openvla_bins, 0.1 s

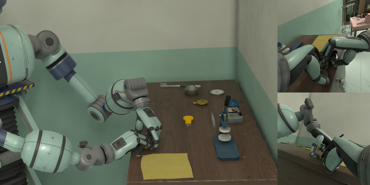R 11 179 1429, 59 29 75, 63 -74 -22, 0, tips 21 44 80, 16 54 126, 6 44 75, -10 40 66. L 21 188 1432, -13 97 20, -67 -23 71, 27, tips 15 -19 107, 17 -76 108, 6 -45 63, -11 -43 56. Camera 680, -6 -93 -35

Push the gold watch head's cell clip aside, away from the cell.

128 128 128 128 128 128 0 128 128 128 128 128 128 128 128 128 128 128 128 128 128 128 128 128 128 32 128 128 128 128 128 128 128 128 128 128 128 128
